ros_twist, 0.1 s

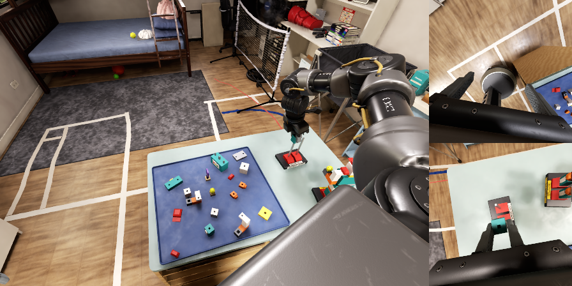R 437 -691 171, -9 -33 -94, -96 27 0, 28. L 399 320 299, 0 -1 -100, 48 -88 1, 110. Base. Camera 117 -45 779, 58 -39 -72, -56 -83 0

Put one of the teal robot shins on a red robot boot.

right_twist: {linear: {x: 0.000, y: 0.000, z: -0.122}, angular: {x: 0.00, y: 0.00, z: 0.00}}
right_gripper: {position: 0.000}
left_twist: {linear: {x: 0.000, y: 0.000, z: 0.000}, angular: {x: 0.00, y: 0.00, z: 0.00}}
left_gripper: {position: 0.110}
cmd_vel: {linear: {x: 0.000, y: 0.000}, angular: {z: 0.00}}
